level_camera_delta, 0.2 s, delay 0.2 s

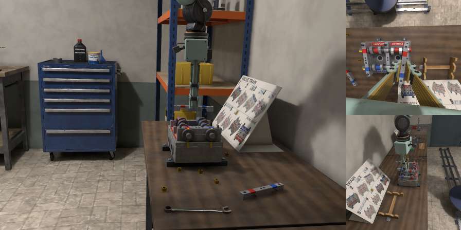R 88 233 1194, 1 100 -1, 3 1 100, 15. Base. Camera 427, 1 23 97, 100 -3 0

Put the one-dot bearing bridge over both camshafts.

R487502515501482501485 B500500500
